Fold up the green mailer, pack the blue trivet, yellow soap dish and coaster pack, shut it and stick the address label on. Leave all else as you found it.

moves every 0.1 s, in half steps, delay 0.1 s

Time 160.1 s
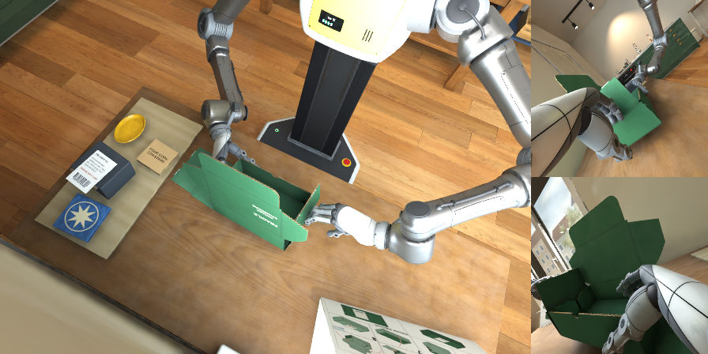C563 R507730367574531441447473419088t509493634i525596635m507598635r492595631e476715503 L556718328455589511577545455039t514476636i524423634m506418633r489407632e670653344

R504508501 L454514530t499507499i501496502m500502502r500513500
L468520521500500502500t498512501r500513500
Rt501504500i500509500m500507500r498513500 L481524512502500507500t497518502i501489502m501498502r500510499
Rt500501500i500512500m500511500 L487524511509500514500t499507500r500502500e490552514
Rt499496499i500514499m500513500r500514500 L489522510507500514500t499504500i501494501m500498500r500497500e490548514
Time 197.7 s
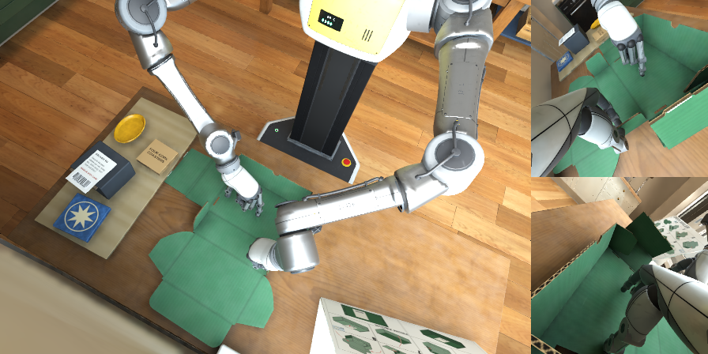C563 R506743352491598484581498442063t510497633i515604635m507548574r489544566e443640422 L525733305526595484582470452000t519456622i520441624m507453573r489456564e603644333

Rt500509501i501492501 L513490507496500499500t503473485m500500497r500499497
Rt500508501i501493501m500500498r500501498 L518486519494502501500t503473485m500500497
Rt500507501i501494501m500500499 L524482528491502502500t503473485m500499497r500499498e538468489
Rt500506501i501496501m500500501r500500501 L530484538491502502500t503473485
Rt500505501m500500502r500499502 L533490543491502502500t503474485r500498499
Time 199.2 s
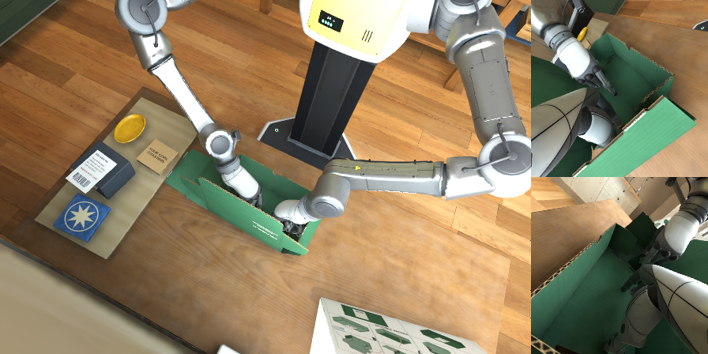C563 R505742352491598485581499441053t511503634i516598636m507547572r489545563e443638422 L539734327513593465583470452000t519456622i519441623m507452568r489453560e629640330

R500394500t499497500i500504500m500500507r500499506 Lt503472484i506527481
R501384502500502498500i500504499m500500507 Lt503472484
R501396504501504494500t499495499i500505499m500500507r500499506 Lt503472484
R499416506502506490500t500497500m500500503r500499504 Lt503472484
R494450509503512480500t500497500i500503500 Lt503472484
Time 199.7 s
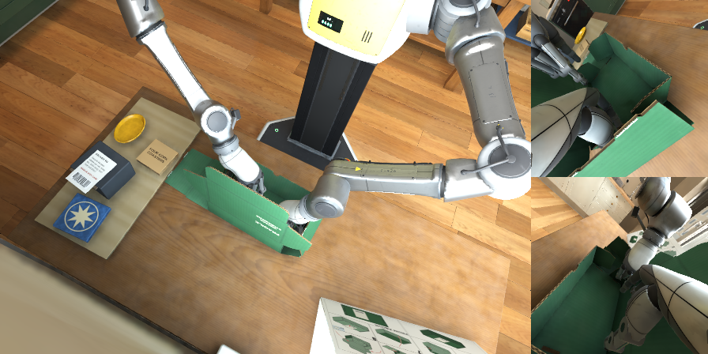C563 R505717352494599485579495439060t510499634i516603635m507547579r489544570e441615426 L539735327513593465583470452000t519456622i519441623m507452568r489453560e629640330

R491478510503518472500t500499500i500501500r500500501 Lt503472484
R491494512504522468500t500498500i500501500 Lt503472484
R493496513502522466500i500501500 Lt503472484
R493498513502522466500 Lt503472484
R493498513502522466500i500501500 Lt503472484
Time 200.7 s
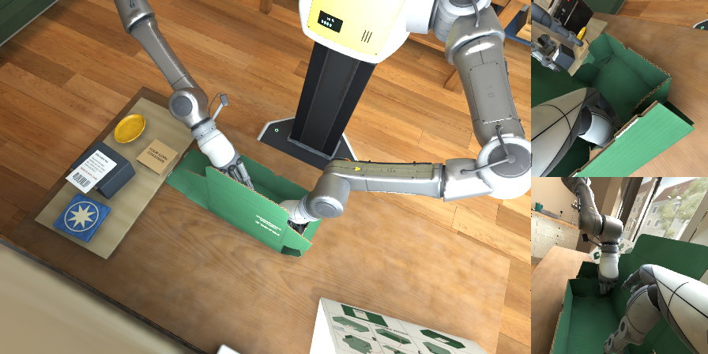C563 R503712358542589483539465415065t510495634i516607635m507547580r489543571e428643455 L539735327513593465583470452000t519456622i519442623m507452568r489453560e629640330

R495500513502524466500t500499500 Lt503472484
R496500516500524467500t500499500i500501500 Lt503472484
R496500516500522467500t500499500 Lt503472484
R495500513502522467500t500499500i500501500 Lt503472484
R495502513502524466500 Lt503472484
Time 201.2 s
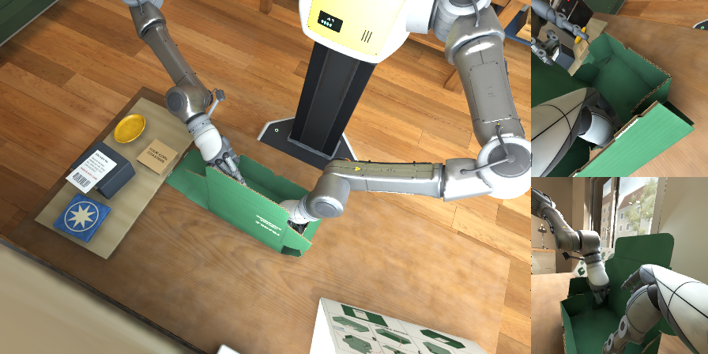C563 R501711362564572473507459409068t509493634i516609635m507547580r489543571e431667475 L539735327514593465583470452000t519456622i519442623m507452568r489453560e629640330

R497502514502524466500t500499500i500501500 Lt503472484
R498500516502522466500 Lt503472484
R499500514502522467500t500498500i500501500 Lt503472484
R499500514502524467500t500499500 Lt503472484
R499502514502524467500t500499500i500501500 Lt503472484
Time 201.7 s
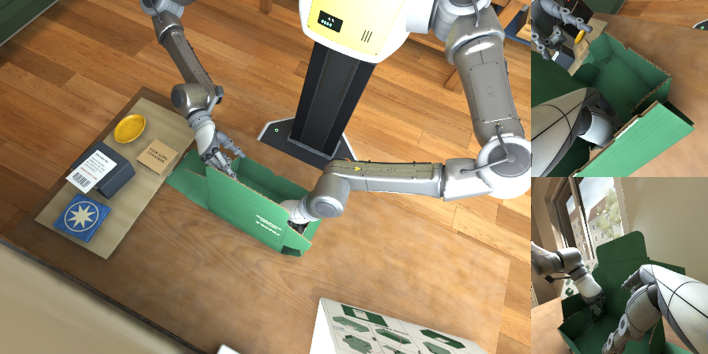C563 R500710365576551460476464410071t509491633i516610635m507547580r489543571e442687491 L539735327514593465583470452000t519456622i519442623m507452568r489453560e629640330

R499502514502524466500t500499499i500502499 Lt503472484
R499500514502522466500 Lt503472484
R501500515501520469500t500499500 Lt503472484
R500500508500514482500t500499500 Lt503472484
R501500502500506492500 Lt503472484i506526482
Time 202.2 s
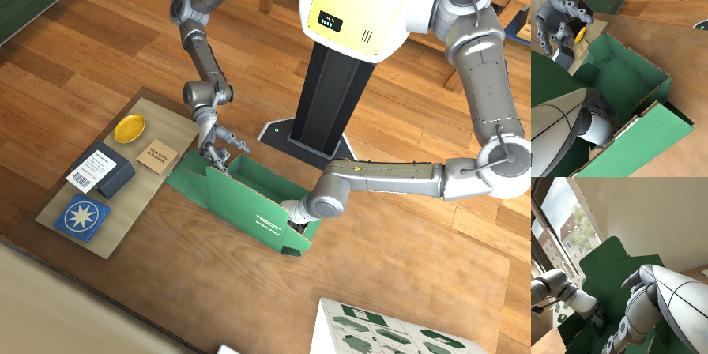C563 R500709368579531447452475416073t509490633i516612634m507547580r489543571e459703502 L539735327513593465583470452000t519456622i519441623m507452568r489453560e629640330

Lt503472484
Lt503472484
Lt503472484
Lt503472484
R504498499 Lt503472484
Lt503472484
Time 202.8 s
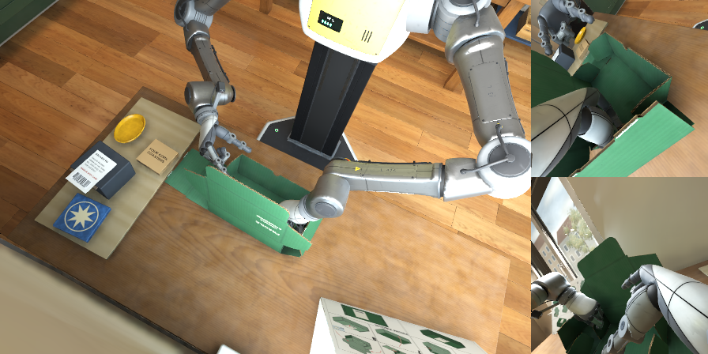C563 R500709368579530446452476416073t509490633i516612634m507547580r489543571e460704502 L539735327514593465583470452000t519456622i519441623m507452568r489453560e629640330

Lt503472484
Lt503472484
Lt503472484
Lt503472484
Lt503472484
Lt503472484
Lt503472484
Ri500501500 Lt503472484
Rt499496499i501507498m499502507r500500502 Lt503472484
Rt498486494i504517491m498516526r499502516 Lt503472484
Rt498478488i507523485m498552541r497530544 Lt503472484
Rt498477485i508523480m500586526r498578543 Lt503472484
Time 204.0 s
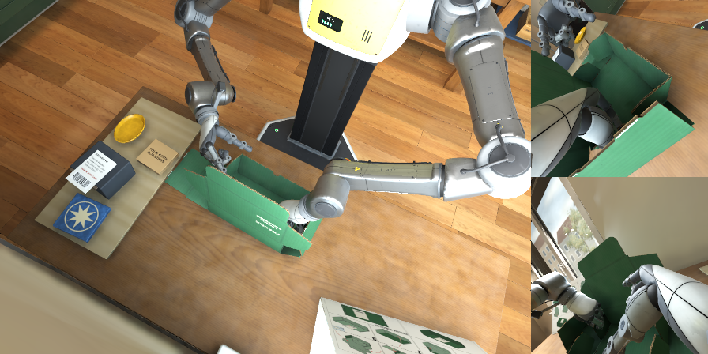C563 R500709368579530446452476416091t508481630i518622630m506554597r489544581e460704502 L539735327514593465583470452000t519456622i519441623m507452568r489453560e629640330

Ri505515484r498593520 Lt503472484
Rt499492492r502569495 Lt503472484
Rm501518492r503525491 Lt503472484
R502500500r502510493 Lt503472484
R503504503t500502501i500497502m500502501r501500501 Lt503472484
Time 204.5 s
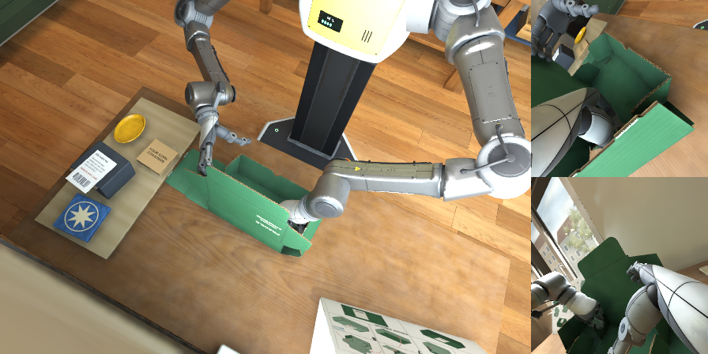C563 R500709368579530446452476416104t506462615i525642612m506639614r489638612e460704502 L539735327514593465583470452000t519456622i519441623m507452568r489453560e629640330

R507522512t501506504i500494506m500494507r500497504 Lt503472484
R512540519500502500500t500507506i500491509m500490510r500491509 Lt503472484
R513552522t501508508i500490510m500489510r500490509 Lt503472484
R512554517t501511508i500489509m500489509r500489509 Lt503472484
R506548508t501512506i500488508m500489508r500489508 Lt503472484
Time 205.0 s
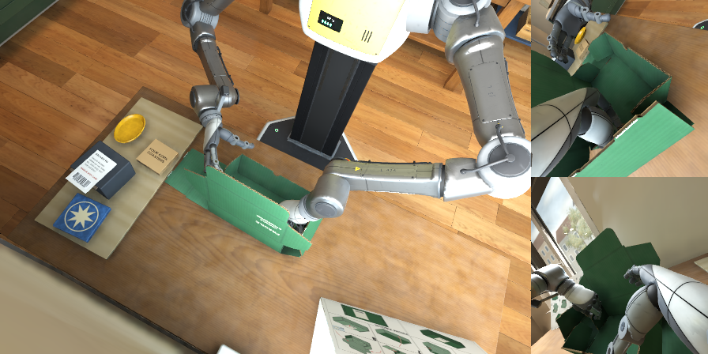C563 R502720372578530445451476416104t507472624i525630624m506629625r489629621e465707506 L539735327514593465583470452000t519456622i519441623m507452568r489453560e629640330

R497534495t501510504i500488508m500489507r500489508 Lt503472484
R490518481i500495503m500494503r500495503 Lt503472484
R484506472i500496503m500495503r500495503 Lt503472484
R484506472t499491496i500499500m500499500r500496502 Lt503472484
R485512476t498502502i500493503m500497501r500495503 Lt503472484
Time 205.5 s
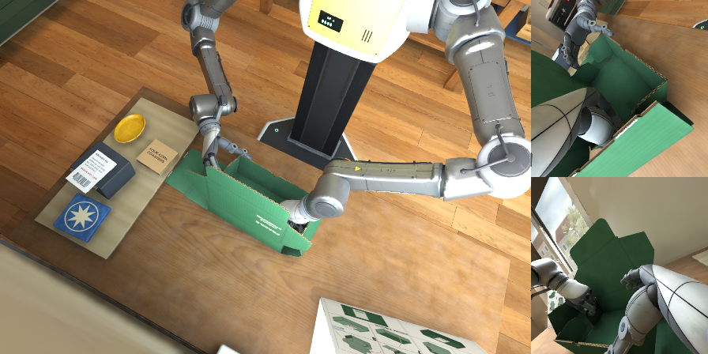C563 R500725367579530446451476416104t508480628i524620631m506618632r489618629e464707501 L539735327513593465583470452000t519456622i519441623m507452568r489453560e629640330

R493522486t498511504i500490503m500495500 Lt503472483
R499526496t499508503i500494502m500498500 Lt503472483
R502522500t499500500i500501500 Lt503472484
R500516500t500507501i500493503m499491503r495495501 Lt503472484
Rt500509502i500492504r494491502 Lt503472484
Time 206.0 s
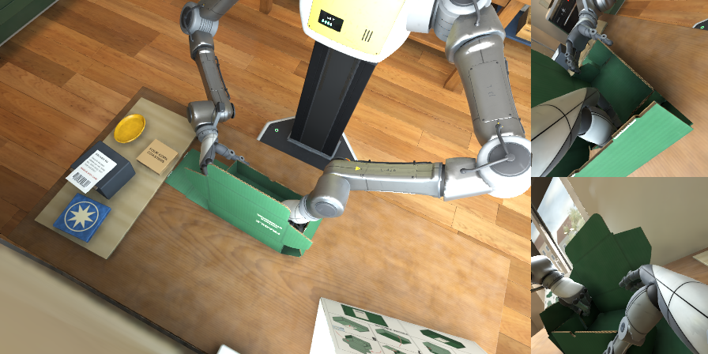C563 R499728365578530445452473417104t508483630i524613633m508615632r495615630e464708499 L539735328514593465583470452000t519456622i519441623m507452568r489453560e629640330

Rt500509501r494489502 Lt503472484
Rt499507502i500494501m499494501r494490501 Lt503472484
R500512500t499507502m499495501 Lt503472483
R500516500t499505502i500499500m499497501 Lt503472483
R500520500t499503501i500502500r494493502 Lt501479489i504519488
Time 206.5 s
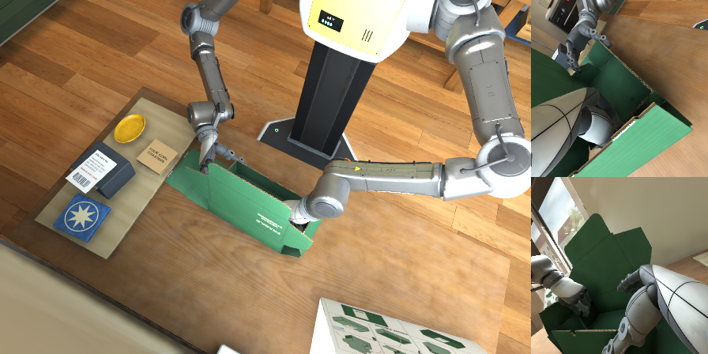C563 R499728365578530445452472417099t509489632i524602637m508605635r495609629e464708499 L539735327514593465583470452000t519456622i519441623m507452568r489453560e629640330

Rt499501500i500503499m499500500 Lt500494497i501506497
Lt500501500i500499500
Rt499500500i500502499m498500500 L502506500
Rt500499500i500502500 Lt500501500i500499500
Li500499500
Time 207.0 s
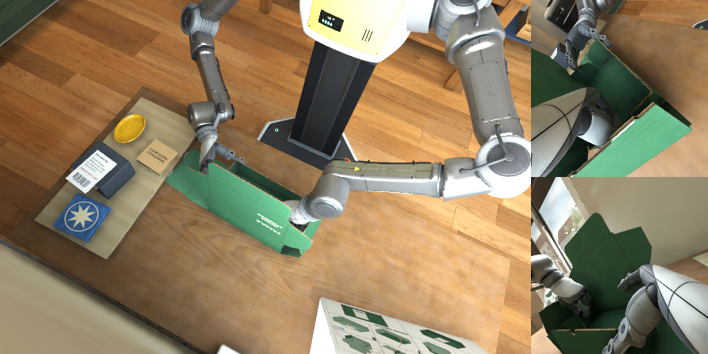C563 R499728365578530445452472417103t508487631i524606636m508606635r495609629e464708499 L539736327515593465582469453000t518458622i519440623m507452568r489453560e628640330

Ri500501500 Lt499503500i499497500
Rm498500500 Lt499508500i499492500m500501504r500502504
Lt498511500i498488500m500501506r500501505
Rt500500499 Li499492500m500500506r500501506
Lm500500507r500501506
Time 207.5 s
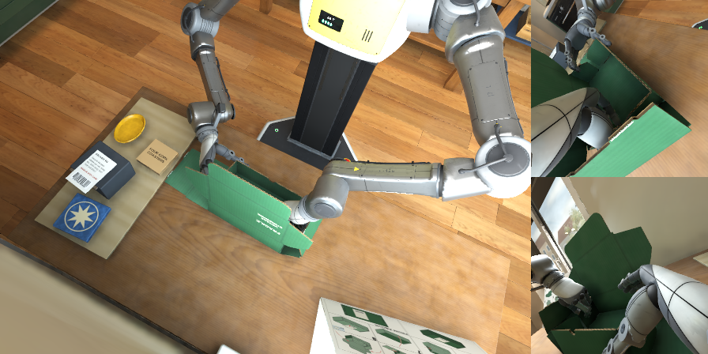C563 R499728365578530445452472417104t508486631i524607636m508606635r495609629e464708499 L539736328515593466582469453011t517468622i518429623m507453573r489454565e628640330

Lm500500506r500501505
Lm500500505r500502504
hold
L500496500t500501500i500499500
L500488500r500500501
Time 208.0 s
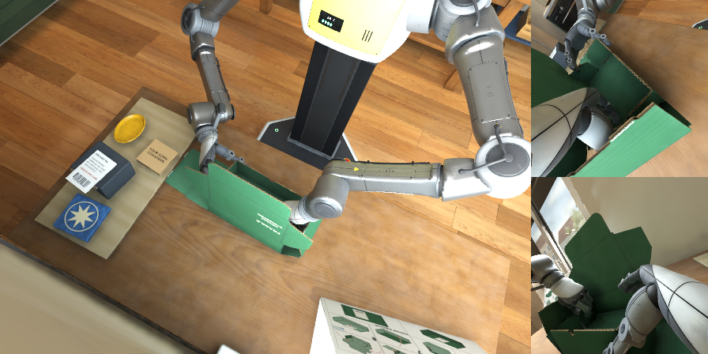C563 R499728365577530444452471417104t508486630i524607636m508606635r496609629e464709499 L539736327515593466582469453013t516470622i518428623m507453580r489457571e628640330

L500474500t500501500
L500452500t500501500
L500432500t500501500i500499500
L500414500t500501500
Re495494497 L502404499502500500500t500503500i500498500e515430499
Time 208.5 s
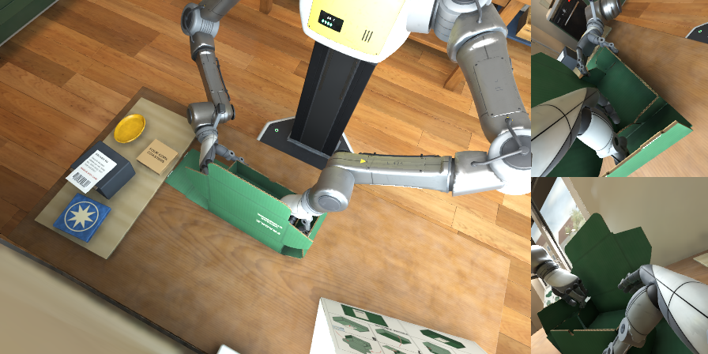C563 R499729365577530444452471417104t508486630i524607636m508606635r496609629e464709499 L539722327515593465582469453015t516471622i518427623m507453580r489457571e631631330

L514414495505500505500e530436503
L527434490509500513500i500498500
R501516502 L543458484516500520500t499504500i499496500
L555478478521500526500t499502500i499498500
L559486477524500528500t499505500i499495500
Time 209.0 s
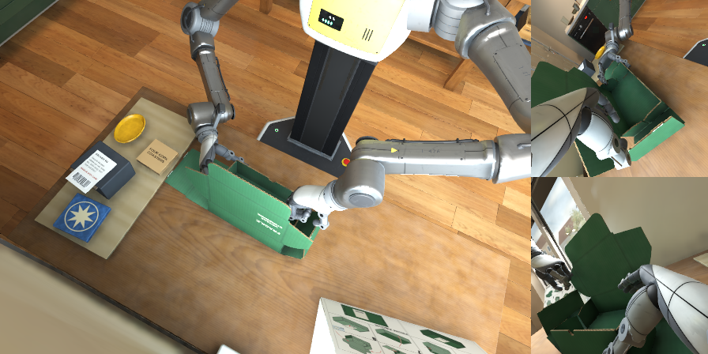C563 R499729365578530444452471417104t508486630i524607636m508606635r496609629e464708499 L545707325504596473585482450021t515475622i517423623m507453580r489457571e642621331

L561488478524500528500t500502500i500498500
L561488478524500528500t499505500i499495500
L561488478524500528500t500502500i500499500
L561488478524502528500t499505502i499496502
L559490479522502528500t500502500i500499500
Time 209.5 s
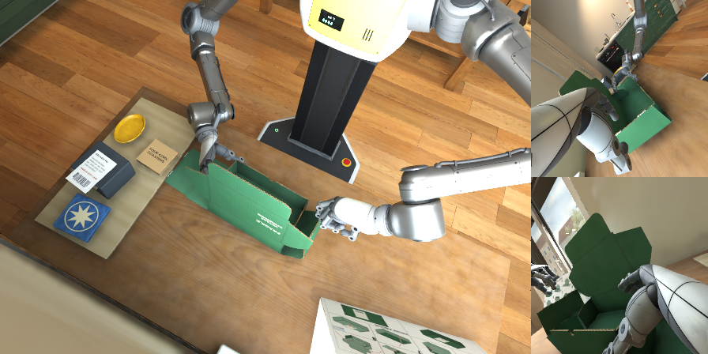C563 R499729365577530444452471417104t508486630i524607636m508606635r496609629e464708499 L562703320476597495584519450029t515480622i516418624m507453580r489457571e668628340

L559490479524500530500t499504503i500495503
L554492480522500528500t498506505i500493506
L532496487t498507507i500493507e520522513
L509500496505502505500t499506505i500495505e500504500
Le495502497
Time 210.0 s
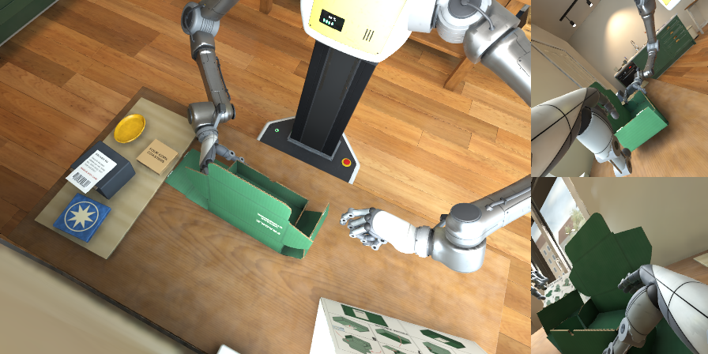C563 R499729365577530444452471417104t508486630i524607636m508606635r496609629e464708499 L572701317458591507579540454041t513488629i516410631m507453580r489457571e677636345

hold
hold
Lt499503501i501497502m499501506r500500501
Lt498508503i503491503m498497524r500502516
Lt497514503i506485503m498473546r498488543
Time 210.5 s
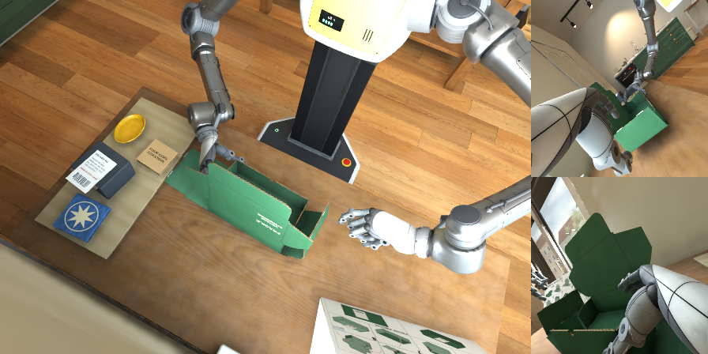C563 R499729365577530444452471417104t508486630i524607636m508606635r496609629e464708499 L572701317458590508579540453048t512493632i517404634m506454588r489458575e677636345

Lt497516502i506487502m500446548r498455557
Li503489500m501446530r498436543
Lt499506499i503495499m501465508r500447517
Lm501480500r502475501
Lr501487498
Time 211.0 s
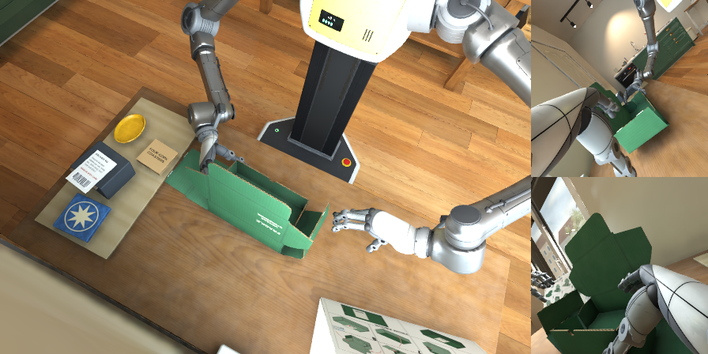C563 R499729365577530444452471417104t508486630i524607636m508606635r496609629e464708499 L572701317458590508579540453101t509510633i524390636m506394635r488395633e677636345

Lr501492499
L496508499502498500500t501496501i501499500m500504500r500500499
L485538492505500505500t501492501i501502500m500509500r500508499e484550496
L474572488506500510500t502490501i500506500m500512500r500511500e470588495
L477592492506500510500t502489500i500509500m500511500r500510500e469588499
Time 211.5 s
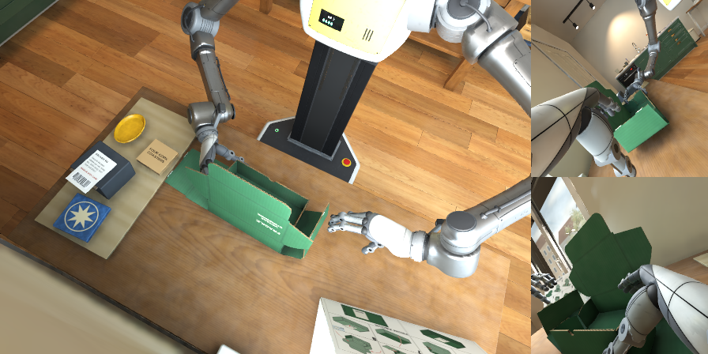C563 R499729365577530444452471417104t508486630i524607636m508606635r496609629e464708499 L570706316456589510578544454095t510504634i525392636m507394635r488395631e675640344

L476584505t502491500i500509499m500510500r500505500e471566499
L450546529498500500500t500497500i500509500m500505500r500505500e473530493
L425508546497500497500t501497500i500503500m500504500r500505500e467502484
L426490544497500497500t501497500i500503500
L445490534i500502500
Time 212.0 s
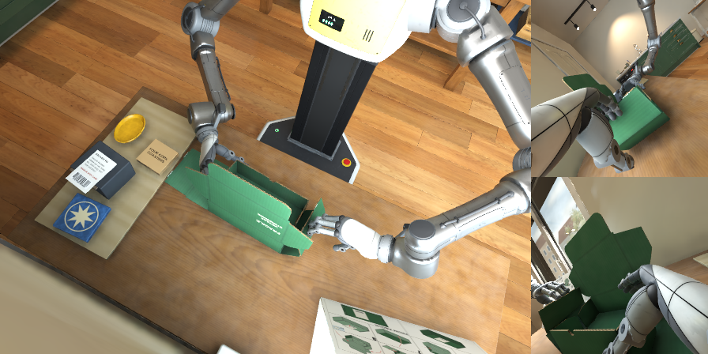C563 R499729365577530444452471417104t508486630i524607636m508606635r496609629e464708499 L555719322454588511577545455072t511494634i525405636m506406635r489406631e665653342

L471494518t500497500i500501500m500502500
Lt501484499i500508500m500506499
Lt502473497i499514499m500509499
Lt500503500i500499500m500498500
Lm500495501
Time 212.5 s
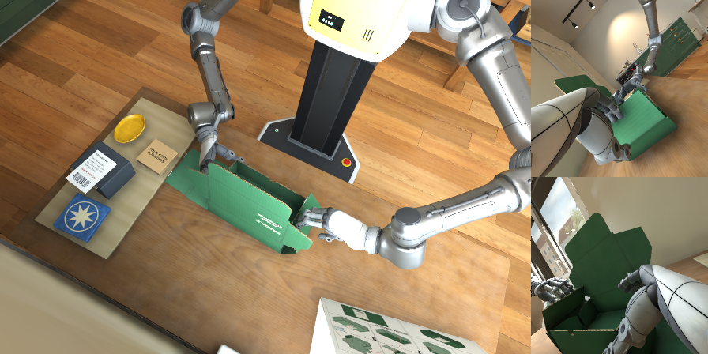C563 R499729365577530444452471417104t508486630i524607636m508606635r496609629e464708499 L552718324454588511577545454043t515474633i524416635m506413635r489406631e664653341

Lt497517501i501490500
Li500495499
L498500501t500501500m500501500r500501500
L485500511i500499500m500501500
L466502523499500498500i500501500
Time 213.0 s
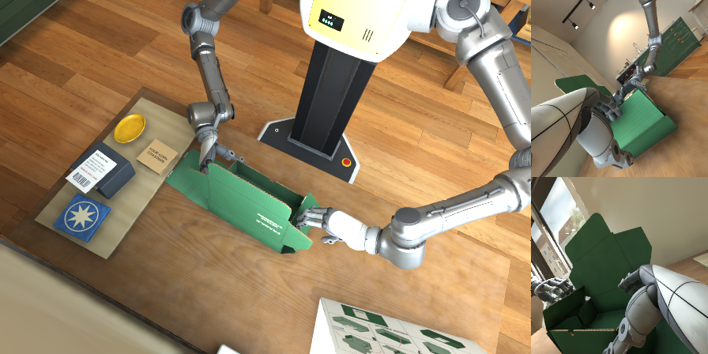C563 R499729365577530444452471417104t508486630i524607636m508606635r496609629e464708499 L551718325454588511577545455068t512491634i525406635m506408636r489407631e663653341

L452506530t500497500i500503501r500501500e470496487
L450510529t500491499i500506500m500502499r500502500e464498485
L462514522t501484499i500509500m500505499e473508492
L476518515501500502500t501478497i499513499m500508499r500505500e480518497
L487520509504498507500t502473495i499516498m500511499e494538509
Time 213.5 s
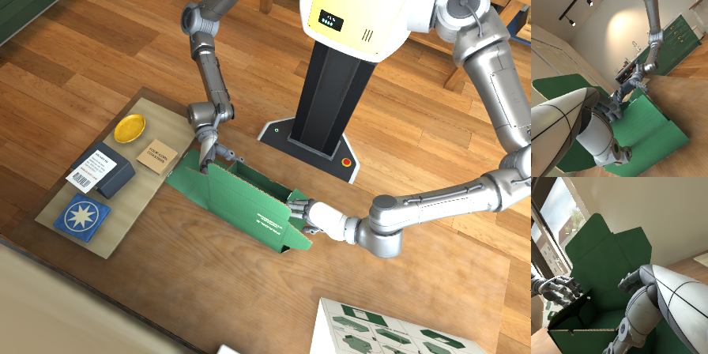C563 R499729365577530444452471417104t508486630i524607636m508606635r496609629e464708499 L541721331455589511577545454046t514476633i524416635m506412635r489409631e656654338

L490522508509498514500t499506501i501500500m500500501r500501500e500558518
L490520508507500514500t498512502i501497501m500500501r500502500e496550516
L490516508m500501501r500505500e490528506
L491508504500500500500t499504500r500506500e492508500
L497504503
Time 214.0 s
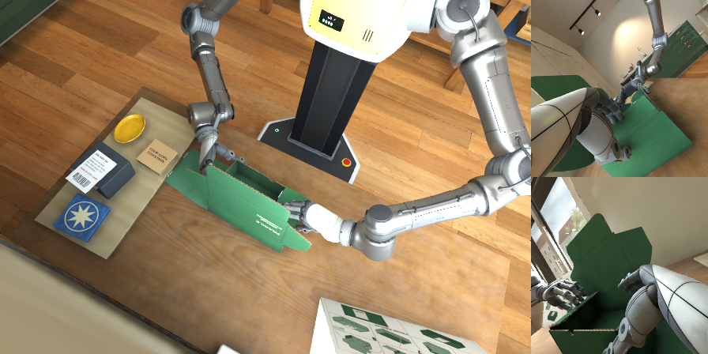C563 R499729365577530444452471417104t508486630i524607636m508606635r496609629e464708499 L538725332448584514573552457047t513481634i525418636m506418635r489416631e655663341

Li500501500r500502500
Lt500499500
hold
L498504501496500493500t500497500i500503500m500501500r500501500
L495506503490500483500t500493499i500505499m500502499r500506500
L495506503487500476500t500493499
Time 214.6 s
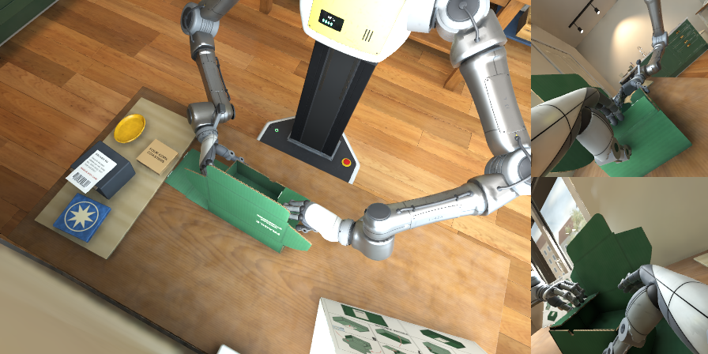C563 R499729365577530444452471417104t508486630i524607636m508606635r496609629e464708499 L538726333451587512575549456044t514480634i525418636m506419635r489418631e654659339

L495506505485500476500t500493499i500505499m500502499r500506500
L497512505484502473500t500495499m500502500
L497518503482502471500t500496500i500504500e440412469
L497518503484500472500t499497500e430414473
L500514502485500476500t499497500i500503500m500501500r500501500e437420481
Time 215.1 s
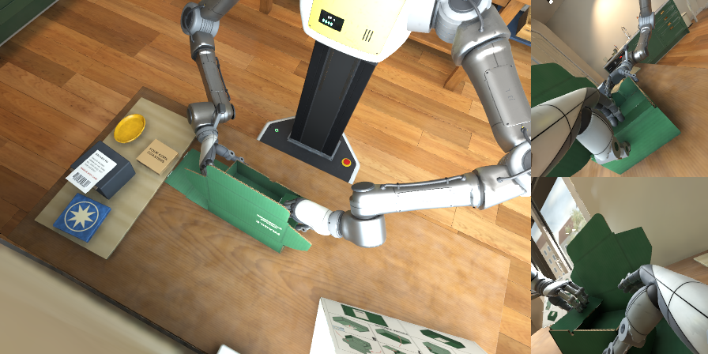C563 R499729365577530444452471417104t508486630i524607636m508606635r496609629e464708499 L538729333471596501583526451037t514475633i525422635m506422635r489425631e645643333

L500512502487500478500t499496500i500503500m500502500r500502500
L500512502488500481500t499496500
L498514501488500481500t500496499i500503499m500502500r500502500
L500518498490500483500t500496499m500503500r500503500
L505514495495500488500t500496499i500503500
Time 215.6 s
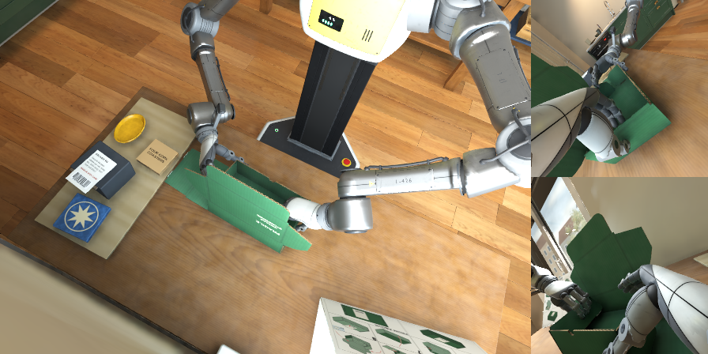C563 R499729365577530444452471417104t508486630i524607636m508606635r496609629e464708499 L539733333491599489586502449030t515471633i525426634m506424635r489428631e624621330

L513510491501500496500t500496499
L513510489504500499500t500498500
L510510492504500499500t499499500i500503500m500501500r500501500
L505514495504500499500t499499500m500502500
L503518497503500497500t499499500
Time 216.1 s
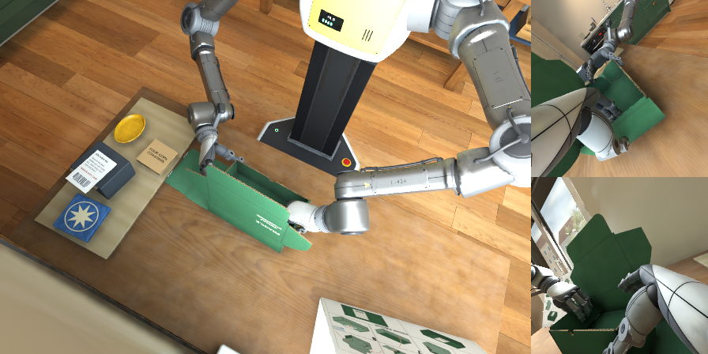C563 R498728365577530444452471417104t508486630i524607636m508606635r496610629e464708499 L540735332494599491586500449026t516468633i525426635m506426635r489428632e627626330

L505524497503500497500t499499500
L505528497t499499500i499504499
L507524496t499498500i499505499m500502500
Lt499497499i499506499m500503499
L507508498t499496499
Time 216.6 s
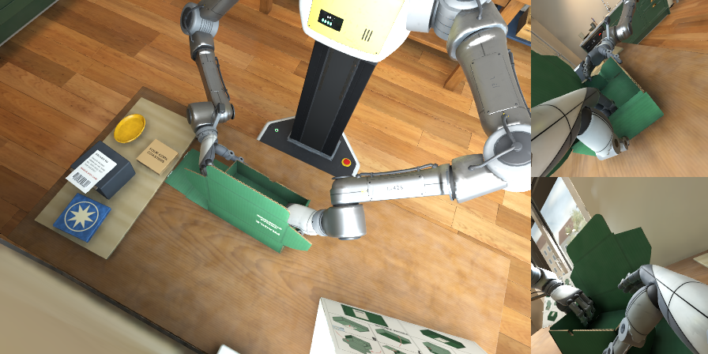C563 R498729365577530444452471417104t508486630i524607636m508606635r496609629e464708499 L540739331495600493586500449023t516466633i525427635m506426635r489428632e628632330

Lt500494498i499508498m500505499r500503499
Lt500494498
Lt500494498i500509498
Lt500493498m500504499
Lt500492498i499509498m500505499
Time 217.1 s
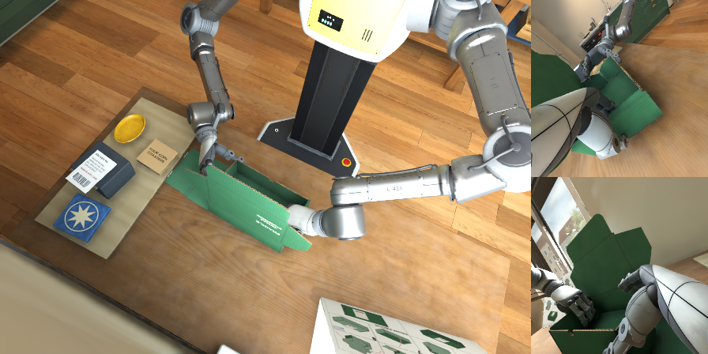C563 R498729365578530444452471417104t508486630i524607636m508606635r496609629e464708499 L540740331495600493586500449017t517462632i525429635m506428635r489429631e628632330

Lt500491498i499510498
Lt500490498m500506499r500503499
Lt500489496i499511497m500506498
Lt500487496i499512497m500507498
Lt500486495i499513497m500508498
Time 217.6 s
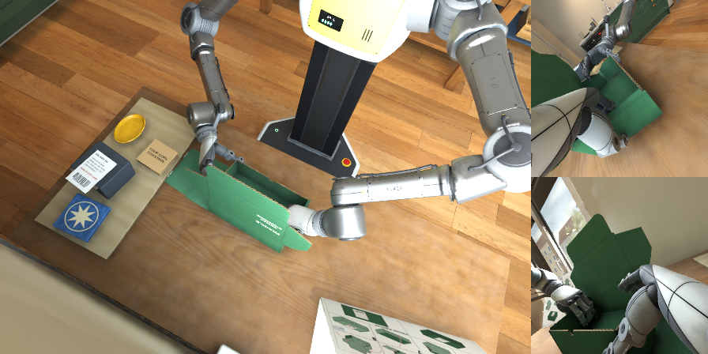C563 R498729365578530444452471417104t508486630i524607636m508606635r496609629e464708499 L540740331495600493586500449015t517461632i525430635m507430635r489430631e628631330

Lt500486495i498514496
Lt500484495i498514496m499508498
Lt501483493i498515495m499508497r500502500
Lt501482493m499509497
Lt501480492i498516495r500503500
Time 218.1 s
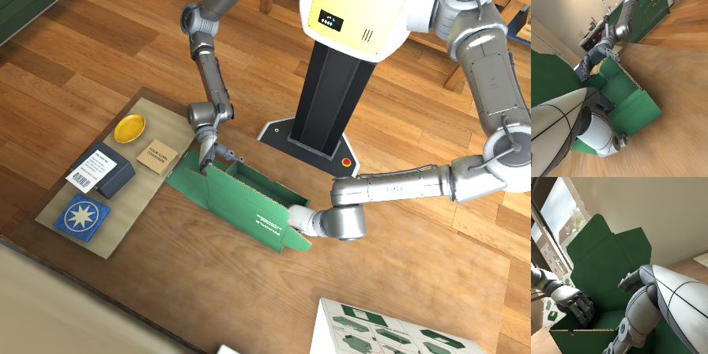C563 R498729365578530444452471417104t508486630i524607636m508606635r496609629e464708499 L541740331496600492586500449012t517460632i525431635m506431635r489431631e628631330

Lt501480492i498517495m500510497
Lt501479491i498517494m500510496r500504499
Lt501477491i498518494m500510496
Lt501476490m500511496r500504499
Lt501475489i498519493
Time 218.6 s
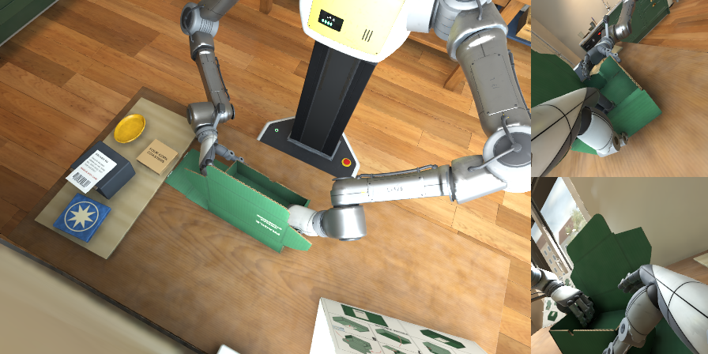C563 R498728365578530444452471417104t508486630i524607636m508606635r496609629e464708499 L541740331496600492586500449010t517459632i524433635m506433635r489433631e628631330

Lt501474488i498520492m500512495
Lt502473487i498520492m499512495r500504499
Lt502472487i498521492
Lt502471487m499512495r500504499
Lt502470485i497521491m500513494r500504499
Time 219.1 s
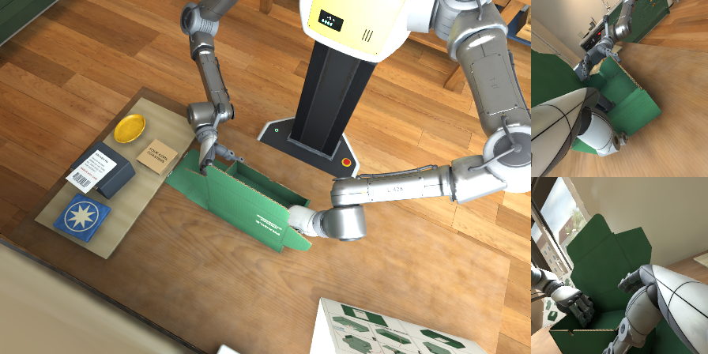C563 R498729365578530444452471417104t508486630i524607636m508606635r496609629e464708499 L541740331496600492586500449008t517458632i525434635m506434635r489434631e628632330

Lt502470485i496521491r500505499
R501512502 Lt502469484i496522490m499513494
R501480502510500494500 Lt502468484i497523490
R503438503509500496500i500501500r495493502 Lt502468483i497523490m499514494r500506498
R510424502509498506500i500502499m499502499r496497501 Lt502467483
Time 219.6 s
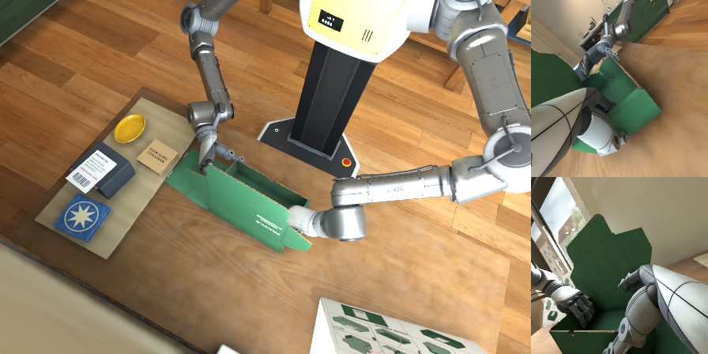C563 R498727365577531445452472417104t508486630i524607636m507606635r492608630e464708499 L541740331496600492586500449006t517458632i526435635m507434635r489435631e628631330

R517436506507496520500t500502502i500504499m500505500r499506500e468472494 Lt502468483
R523456508507494530500t500499500i500509497m500510498r499514498e464470487 Lt502468483
R525470506508494535500t500499500i500506498m500506500r500509500e462470480 Lt502468483m499513493
R526474504508494537500i500506498m500506498r500508498 Lt502468483i495522490
R525474506508492537500 Lt502468483
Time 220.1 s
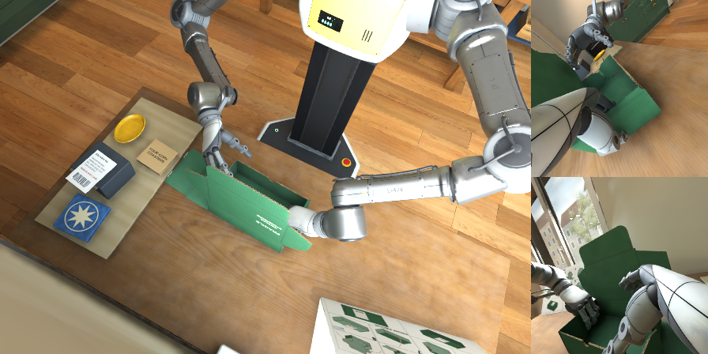C563 R502714366571549450460470413104t508486631i525615633m507615634r489614630e456701498 L541740331496600492586500449005t518457631i526436635m507435635r489435631e628631330

R529476507510492537500t500496498i500505497m500506497r500506496 Lt502468483
R527476507509492539500t500499499i500500499m500501499r500501499 Lt502469483
R528476505509492539500t500497498i500503498m500503498r500504498 Lt502469484
R528476505507492539500t500496498i500504498m500504498r500504498 Lt501469484
R519484505506494526500 Lt501469484
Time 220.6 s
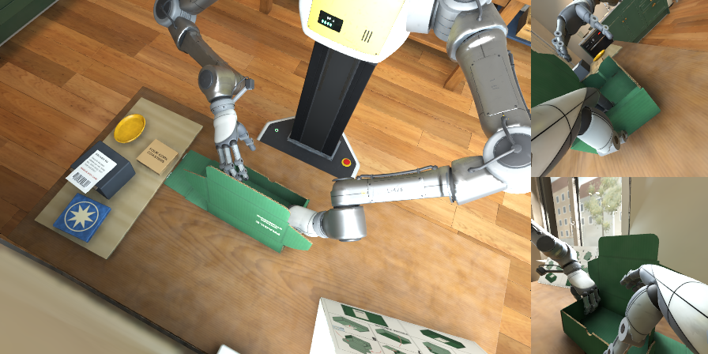C563 R508709368552575459477466409104t508484629i525618631m507619632r489619628e447693488 L541740331496600493586500449005t518457631i524436635m508435635r489436631e628631330

Ri500503498m500502498 Lt501469484
R501498502 Lt501469484m498513493
R501498502500500500500 Lt501469484
Lt501469484
Lt501469484
